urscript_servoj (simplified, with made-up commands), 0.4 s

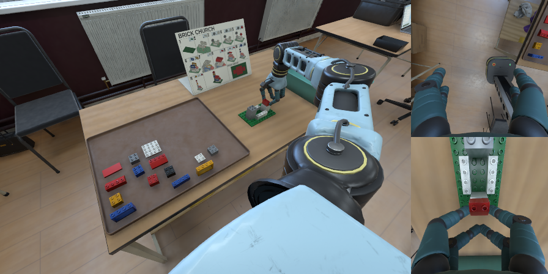R joints 76 84 -88 48 93 -77 -24, 356 -722 66, 1 -8 -100, 98 -19 2, 24, tips 19 -20 130, 19 20 131, -19 6 126, -19 -4 126. L joints 142 71 -115 107 -67 108 -54, 396 338 315, 0 0 -100, 0 -100 0, 112, tips 19 66 131, 19 -66 131, -19 -66 131, -19 66 131. Torso joints 660. Head -44 50. Camera 107 -54 556, 46 -45 -77, -70 -72 0
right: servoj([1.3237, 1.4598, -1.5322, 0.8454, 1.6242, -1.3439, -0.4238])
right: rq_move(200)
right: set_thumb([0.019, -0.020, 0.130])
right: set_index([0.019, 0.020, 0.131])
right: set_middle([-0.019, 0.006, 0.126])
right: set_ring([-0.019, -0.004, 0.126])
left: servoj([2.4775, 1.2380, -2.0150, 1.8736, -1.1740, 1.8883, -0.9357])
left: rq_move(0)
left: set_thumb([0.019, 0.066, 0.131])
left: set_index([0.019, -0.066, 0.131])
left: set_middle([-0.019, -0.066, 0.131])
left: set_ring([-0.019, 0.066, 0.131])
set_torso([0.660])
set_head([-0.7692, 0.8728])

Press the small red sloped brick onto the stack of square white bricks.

right: servoj([1.2923, 1.4414, -1.5432, 0.8227, 1.6494, -1.3122, -0.4308])
right: rq_move(233)
right: set_thumb([0.019, 0.011, 0.114])
right: set_index([0.019, -0.025, 0.099])
right: set_middle([-0.019, -0.024, 0.103])
right: set_ring([-0.019, 0.024, 0.103])
left: servoj([2.4757, 1.2315, -2.0150, 1.8697, -1.1722, 1.8868, -0.9345])
